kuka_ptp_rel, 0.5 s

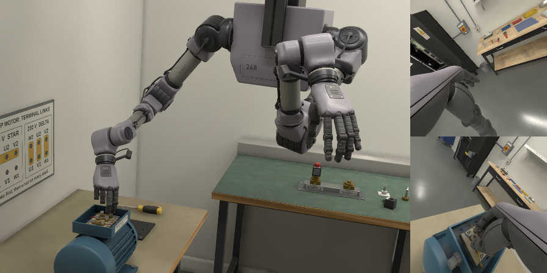R joints -21 41 103 62 -49 -42, 349 -403 224, 0 -1 -100, 77 64 -1, 13, tips 15 33 125, 22 61 125, 5 61 125, -11 40 66, -27 38 59. L joints 42 -13 102 -36 -110 20, 564 262 599, 0 0 -100, -80 -61 0, 96, tips 15 12 123, 26 -105 124, 5 -106 125, -16 -106 122, -40 -102 103. Torso joints 719. Base. Camera 1638 436 883, -89 -37 -26, -40 91 7

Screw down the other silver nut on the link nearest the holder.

R: PTP_REL {A1 17.95, A2 -4.96, A3 -15.10, A4 7.00, A5 -36.14, A6 -46.50}
L: PTP_REL {A1 -0.08, A2 -0.10, A3 0.04, A4 -0.07, A5 0.02, A6 0.01}
